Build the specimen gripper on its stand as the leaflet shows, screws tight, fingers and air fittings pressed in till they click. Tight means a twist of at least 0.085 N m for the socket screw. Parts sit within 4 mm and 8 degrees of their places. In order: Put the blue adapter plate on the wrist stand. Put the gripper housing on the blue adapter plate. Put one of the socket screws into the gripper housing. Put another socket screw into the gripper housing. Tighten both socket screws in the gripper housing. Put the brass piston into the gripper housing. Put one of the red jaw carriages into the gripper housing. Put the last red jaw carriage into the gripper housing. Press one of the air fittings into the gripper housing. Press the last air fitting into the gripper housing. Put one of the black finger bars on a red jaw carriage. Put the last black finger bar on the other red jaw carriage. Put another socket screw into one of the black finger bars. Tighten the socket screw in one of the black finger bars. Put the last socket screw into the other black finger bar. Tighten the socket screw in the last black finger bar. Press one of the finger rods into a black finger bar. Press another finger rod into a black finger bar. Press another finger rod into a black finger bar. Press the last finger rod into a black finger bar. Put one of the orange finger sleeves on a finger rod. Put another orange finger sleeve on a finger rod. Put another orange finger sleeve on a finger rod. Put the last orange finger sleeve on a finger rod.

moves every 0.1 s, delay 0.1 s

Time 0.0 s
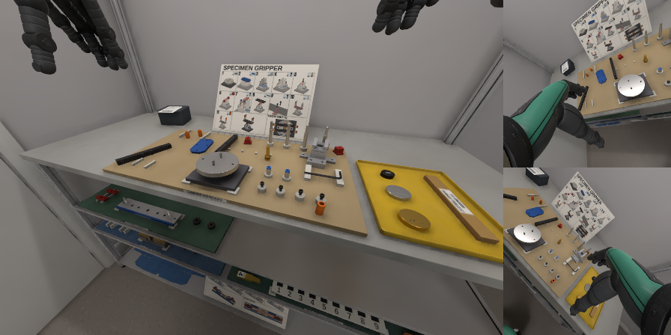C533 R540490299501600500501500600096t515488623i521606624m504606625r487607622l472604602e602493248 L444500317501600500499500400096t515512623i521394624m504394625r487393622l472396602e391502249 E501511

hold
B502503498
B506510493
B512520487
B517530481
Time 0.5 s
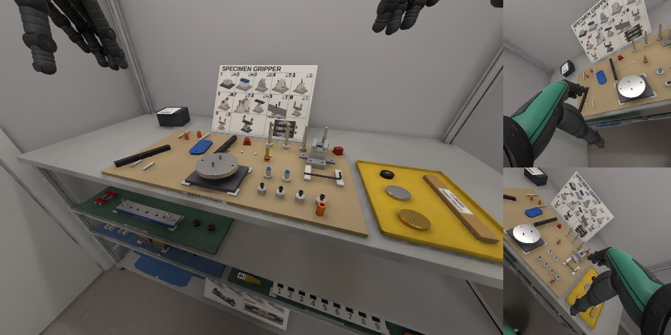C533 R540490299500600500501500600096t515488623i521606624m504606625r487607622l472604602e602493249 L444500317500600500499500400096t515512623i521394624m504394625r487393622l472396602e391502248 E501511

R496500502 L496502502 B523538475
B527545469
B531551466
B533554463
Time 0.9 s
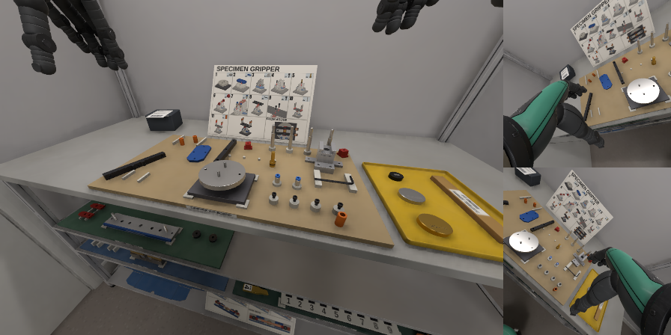C533 R540490299501600500501500600096t515488623i521606624m504606625r487607622l472604602e604493248 L444500317501600500499500400096t515512623i521394624m504394625r487393622l472396602e393502246 E501511

B534556462
B534556462
B533554464
L501499500 B531550467
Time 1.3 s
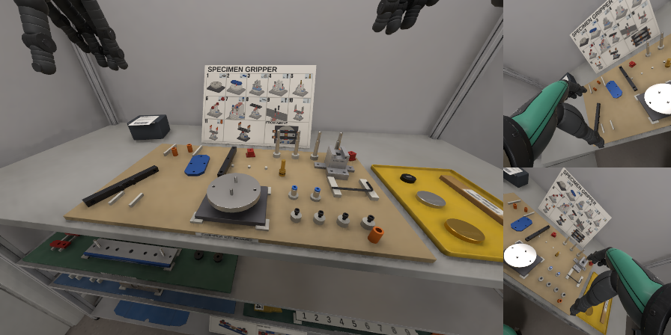C533 R540490299501600500501500600096t515488623i521606624m504606625r487607622l472604602e604493248 L444500317501600499499499400096t515512623i521394624m504394625r487393622l472396602e393502245 E501511

B527545470
B523537475
B517529481
B511519487
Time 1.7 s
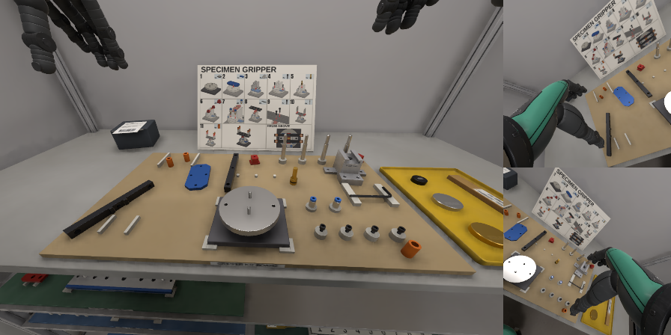C533 R540490299501600500501500600096t515488623i521606624m504606625r487607622l472604602e604493248 L444500317501600499499499400096t515512623i521394624m504394625r487393622l472396602e393502247 E501511

B505509493
hold
hold
hold
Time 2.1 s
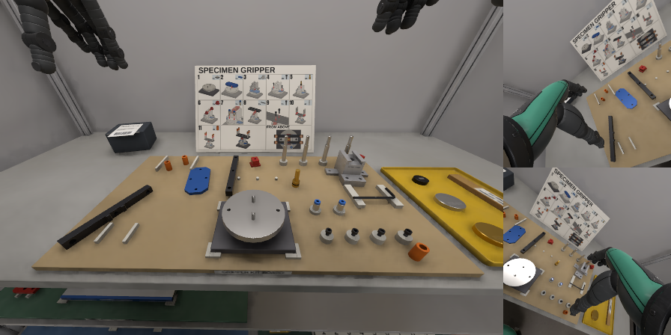C533 R540490299501600500501500600096t515488623i521606624m504606625r487607622l472604602e602493248 L444500317501600499499499400096t515512623i521394624m504394625r487393622l472396602e391502249 E501511

hold
hold
hold
hold
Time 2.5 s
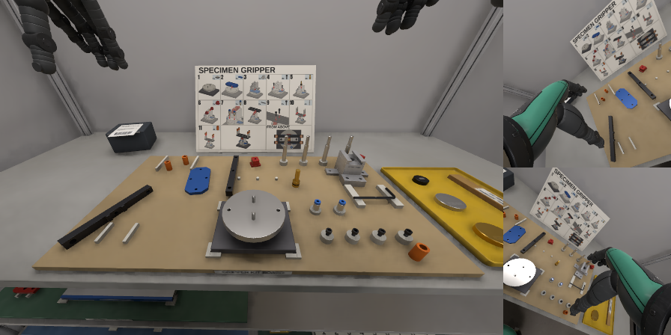C533 R540490299501600500501500600096t515488623i521606624m504606625r487607622l472604602e602493248 L444500317501600499499499400096t515512623i521394624m504394625r487393622l472396602e391502249 E501511

R500498499 L500498499
R500493498e499498504 L500493498e501500505
R500485497501500500500e498493506 L500485497501500500500e502497508
R500479496e498486503 L500478497e503490506
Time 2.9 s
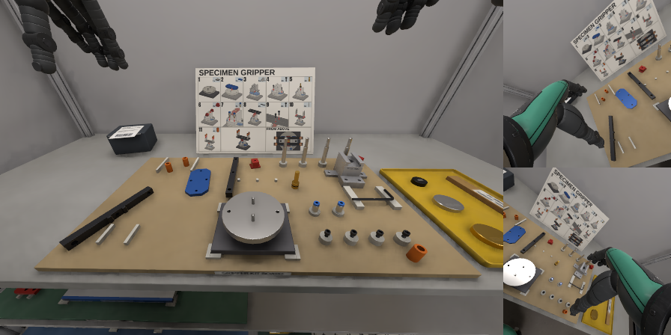C533 R540490299501600500501500600096t515488623i521606624m504606625r487607622l472604602e602495250 L444500317501600500499500400096t515512623i521394624m504394625r487393622l472396602e391504250 E501511

R500476496e497482501 L500474497e505485505
R500472498e495479501 L501471498e508482505
R500474500500500500500e495478499 L501474500500500500500e507482503
R500479501e498480497 L500480501e504483500
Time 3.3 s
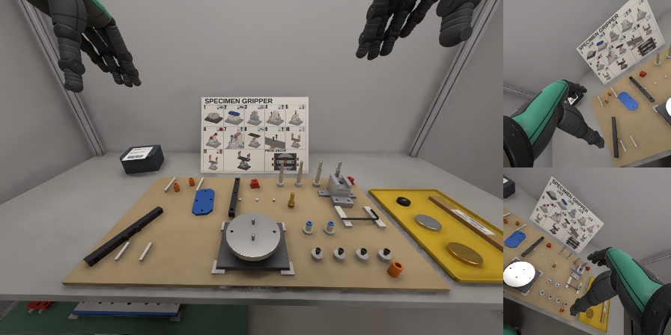C529 R540492305501600501500499600096t515488623i521606624m504606625r487607622l472604602e600501258 L444502323501600501499501400096t515512623i521394624m504394625r487393622l472396602e394512260 E501511

R500482501e499481497 L500481500e503483498
R500480500e499480496 L500480500e503482498
R500480499e499480496 L500480500e504483499
R500481500e499480496 L500481500e504483499
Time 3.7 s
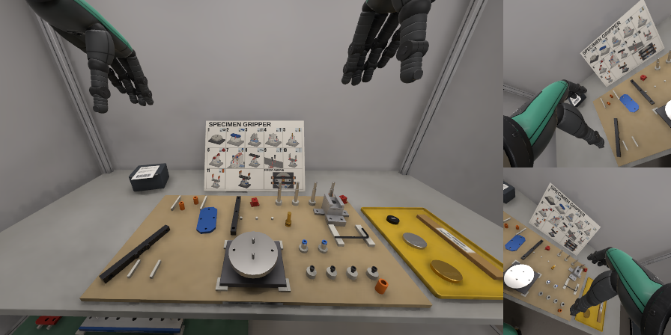C525 R540496312500600501501499600096t515488623i521606624m504606625r487607622l472604602e599505263 L444506330501600500499500400096t515512623i521394624m504394625r487393622l472396602e396517266 E501511

R500480501e498479496 L500480501e504482499
R500480501e498479496 L501479501e505482499
R500480501e497480497 L500480501e506483500
R500482501e497482497 L500482501e505485500
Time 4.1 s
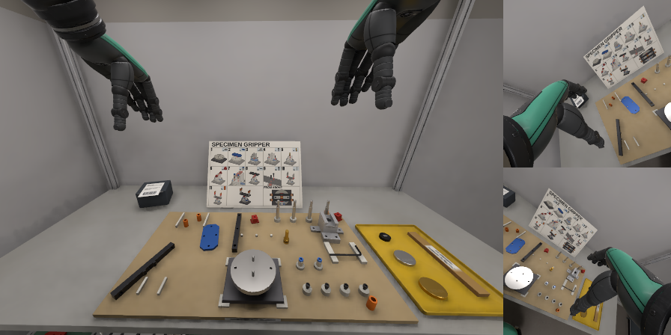C522 R540500318501600501500499600096t515488623i521606624m504606625r487607622l472604602e598508267 L444510336501600500499500400096t515512623i521394624m504394625r487393622l472396602e398522272 E501511

R500485502500500500500e498485498 L500485501e505488501
R500487502499500500500e499486499 L500487502e506490502
R500489502e500486498 L501490502499500500500e505492501
R500496502e500493500 L500496501e505498503
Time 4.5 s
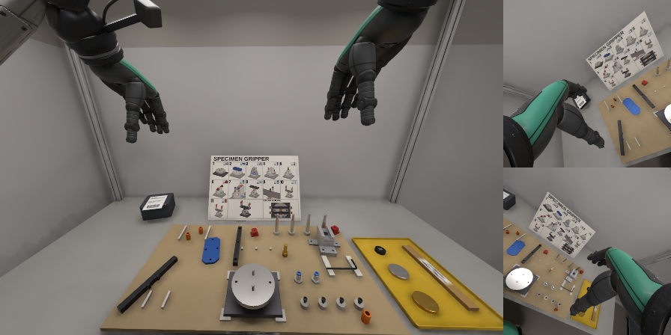C520 R540503324500600500500500600096t515488623i521606624m504606625r487607622l472604602e598512271 L444513342501600500499500400096t515512623i521394624m504394625r487393622l472396602e400526277 E501511

Le504503504
L500501501
hold
hold
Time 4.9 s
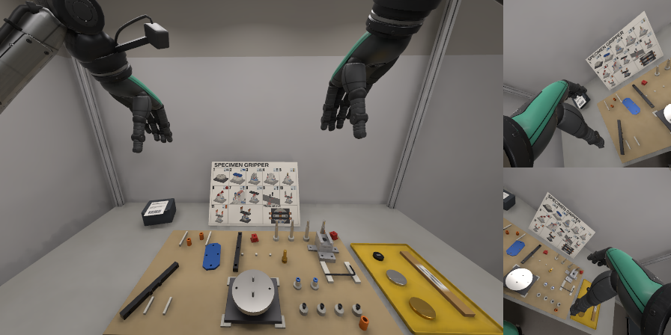C519 R540506326501600500500500600096t515488623i521606624m504606625r487607622l472604602e598513272 L444517344501600499499499400096t515512623i521394624m504394625r487393622l472396602e402529279 E501511

hold
E498512
E495539
E491571
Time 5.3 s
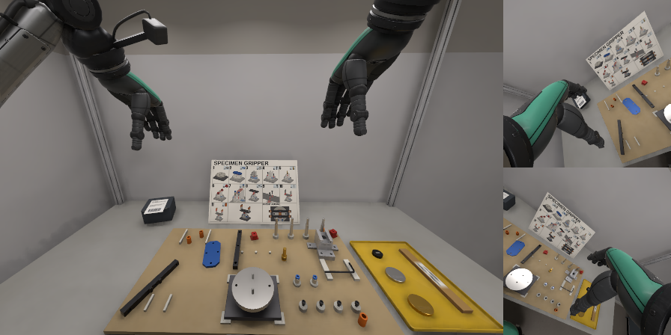C520 R540506326501600500500500600096t515488623i521606624m504606625r487607622l472604602e598512273 L444516343501600499499499400096t515512623i521394624m504394625r487393622l472396602e401529279 E501512

E488594
E487597
E490578
hold
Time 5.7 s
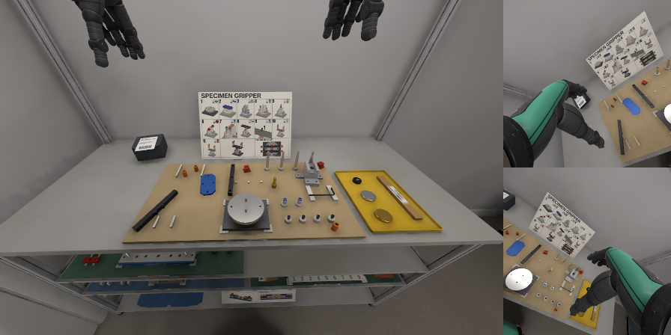C542 R535497330501600500495500600096t515488623i521606624m504606625r487607622l472604602e595503279 L438507343501600499504499400096t515512623i521394624m504394625r487393622l472396602e399520277 E498533

hold
hold
hold
hold
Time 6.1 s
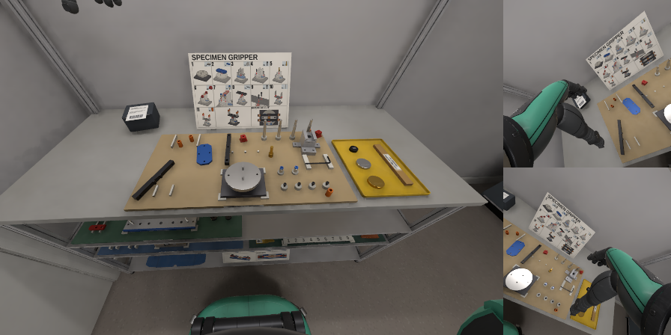C548 R533494332501600500494500600096t515488623i521606624m504606625r487607622l472604602e595501282 L437505344501600499505499400096t515512623i521394624m504394625r487393622l472396602e398517277 E497540

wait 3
R499500499499500501500
R497502499498499502500
R494504498497498504500
R490505497496498507500
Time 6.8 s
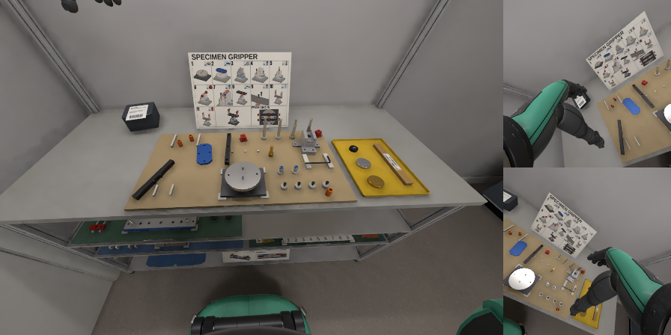C548 R532495331498600498493502600096t515488623i521606624m504606625r487607622l472604602e595501282 L437505344501600499505499400096t515512623i521394624m504394625r487393622l472396602e398517277 E497540

R488505495495498510500e504504499
R485506493494498512500e505504498
R483507491492498514500e506505498
R480507489489497516500e506507499
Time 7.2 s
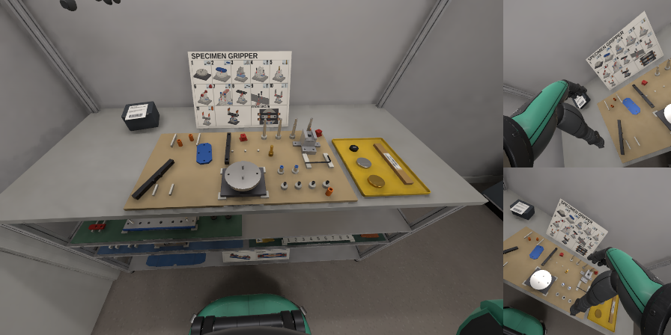C548 R526497328483598490489509599096t515488623i521606624m504606625r487607622l472604602e596503282 L437504343501600499505499400096t515512623i521394624m504394625r487393622l472396602e398517277 E497540

R478505487487497519500e507509499
R477503484485498521500e507509499 L500500500
R477499481482499522500e508509498
R477495479479500524500e508510498
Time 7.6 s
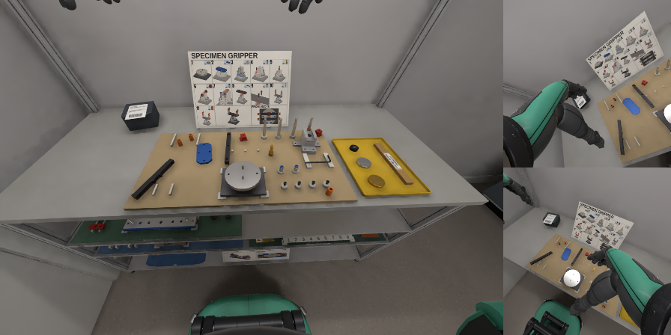C548 R515499321458585469481525595096t515488623i521606624m504606625r487607622l472604602e598506282 L437504343501600499505499400096t515512623i521394624m504394625r487393622l472396602e398517277 E497540

R477490478476501526500e509510497
R479485478472501527500e509511497
R483477479469502527500e509512497
R488472482465503527500e509514497
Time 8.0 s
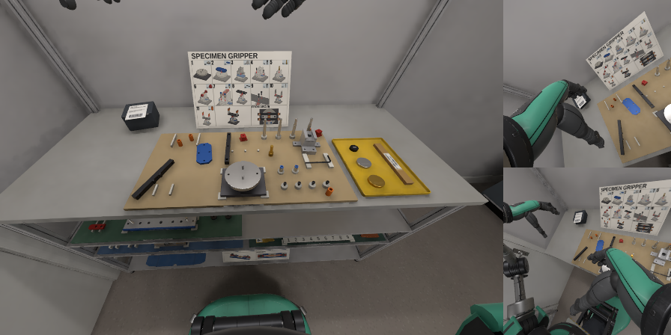C548 R505493311432547444468549581096t515488623i521606624m504606625r487607622l472604602e602510280 L437504343501600499505499400096t515512623i521394624m504394625r487393622l472396602e399517277 E497540

R493465486461504528500e510515496
R498462493457504528500e510515495
R505459501454503527500e511513494
R512458510451503526500e511514493
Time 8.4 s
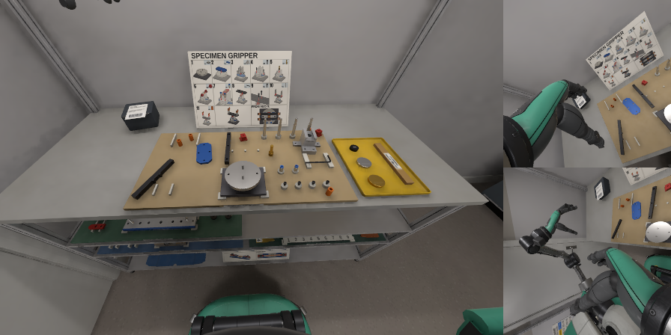C548 R502475306422481440447571546096t515488623i521606624m504606625r487607622l472604602e606516279 L437504343501600499505499400096t515512623i521394624m504394625r487393622l472396602e399517277 E497540

R519461520447502525500e511514492
R525466531445500525500e510513492
R530472540443499524500e510512491
R533484548441498524500e510514491
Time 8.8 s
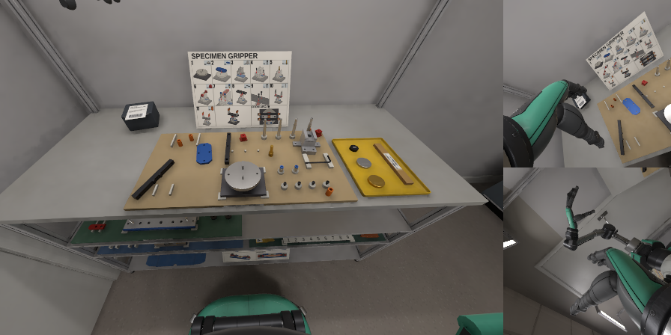C548 R511456317440422484422562491096t515488623i521606624m504606625r487607622l472604602e611521276 L437504343501600500505499400096t515512623i521394624m504394625r487393622l472396602e398517277 E497540

R536496554440497524500e510514490
R538509560440497524500e509512490
R539521561440497524500e510509487
R537536559439497524500e509509488
